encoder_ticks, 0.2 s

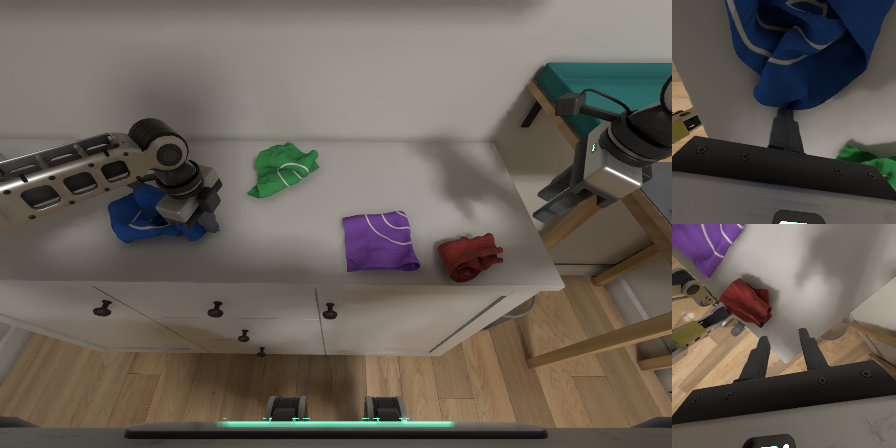R joints 103 78 -110 111 94 -73 -27, 401 -341 941, 9 15 -98, 86 -52 0, 41. L joints 59 51 -76 95 70 -80 117, 446 260 814, 1 0 -100, 96 -28 1, 0. Torso joints 422. Base. Head 0 54. Camera 112 0 1285, 58 0 -81, 0 -100 0
3219,2932,791,3309,3122,1222,1738,41,2718,2628,1178,3127,2841,1134,3380,0,422,0,0,2048,2048,2666

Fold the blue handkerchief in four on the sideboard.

3220,2931,791,3309,3122,1221,1738,41,2715,2630,1177,3128,2840,1138,3380,3,422,0,0,2048,2049,2666
